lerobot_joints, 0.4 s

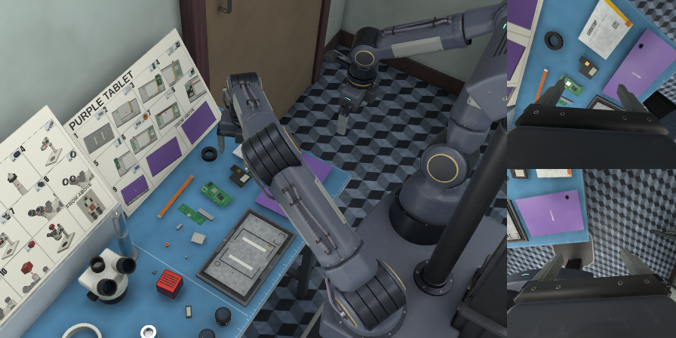R joints 1 -1 6 122 -23 62 17, 322 -240 1012, 0 0 -100, 0 -100 0, 110. L joints -23 58 12 70 -30 68 -17, 522 -48 927, -1 1 -100, -90 -44 0, 100. Torso joints 513. Base. Camera -15 768 2161, 31 -51 -80, -84 -55 2
{"right_j1.pos": 1.3, "right_j2.pos": -0.7, "right_j3.pos": 6.4, "right_j4.pos": 122.4, "right_j5.pos": -22.7, "right_j6.pos": 62.1, "right_j7.pos": 16.6, "right_grip.pos": 100, "left_j1.pos": -23.0, "left_j2.pos": 57.6, "left_j3.pos": 12.5, "left_j4.pos": 70.1, "left_j5.pos": -30.4, "left_j6.pos": 67.8, "left_j7.pos": -17.4, "left_grip.pos": 91, "t1.pos": 513.0, "forward.pos": 0.0, "left.pos": 0.0, "turn_left.pos": 0.0}

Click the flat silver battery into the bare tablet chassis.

{"right_j1.pos": 1.3, "right_j2.pos": -0.7, "right_j3.pos": 6.4, "right_j4.pos": 122.3, "right_j5.pos": -22.6, "right_j6.pos": 62.1, "right_j7.pos": 16.5, "right_grip.pos": 100, "left_j1.pos": -27.8, "left_j2.pos": 75.9, "left_j3.pos": 16.3, "left_j4.pos": 49.8, "left_j5.pos": -34.8, "left_j6.pos": 70.9, "left_j7.pos": -38.2, "left_grip.pos": 91, "t1.pos": 513.0, "forward.pos": -0.1, "left.pos": -0.1, "turn_left.pos": 0.0}
